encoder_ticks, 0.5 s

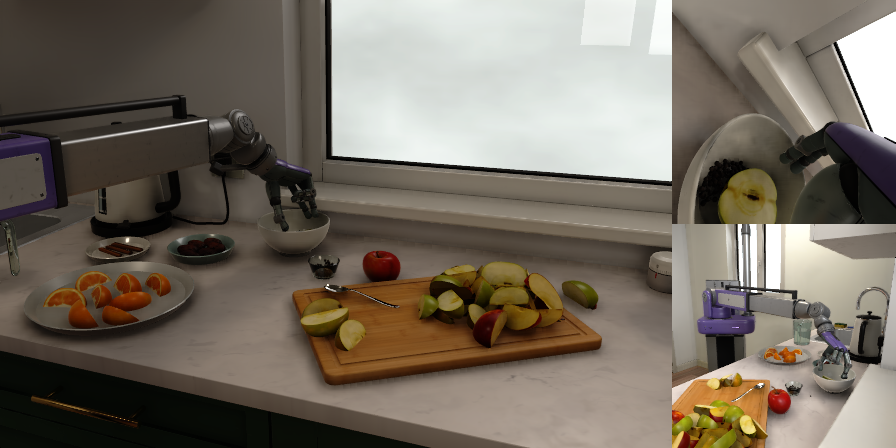R joints -40 89 268 -24 -52 2, 747 510 74, 25 -30 -92, 77 64 0, 79, tips 15 0 122, 24 94 122, 6 94 123, -9 29 75, -18 31 67. Torso joints 695. Camera 446 -675 470, 29 90 -32, 95 -31 0
1587,3055,268,1776,1461,2067,79,15,0,122,24,94,122,6,94,123,-9,29,75,-18,31,67,695

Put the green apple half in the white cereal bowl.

1583,3121,211,1791,1398,2039,93,15,-10,122,24,104,119,6,105,123,-8,31,78,-17,33,70,695
